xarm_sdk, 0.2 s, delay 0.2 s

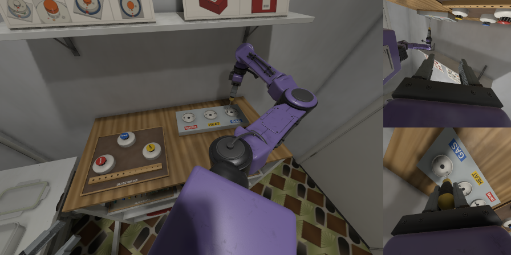R 167 -760 212, 1 -1 -100, -10 100 -1, 30. L 396 82 194, 0 -100 -6, 100 0 0, 60. Base. Head -62 49. Camera 86 -68 646, 30 -58 -75, -89 -46 0
right.set_servo_cartesian([166.5, -760.0, 211.8, -179.3, 0.4, -174.4])
right.set_gripper_position(273)
left.set_servo_cartesian([395.8, 81.6, 193.7, -174.9, 86.8, 95.3])
left.set_gripper_position(546)
base.move(0.0, 0.0, 0.0)
head.move(-62.5, 49.1)

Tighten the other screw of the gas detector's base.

right.set_servo_cartesian([167.8, -758.5, 209.5, -180.3, -0.3, -229.3])
right.set_gripper_position(185)
left.set_servo_cartesian([396.0, 80.9, 193.7, -174.6, 86.7, 95.7])
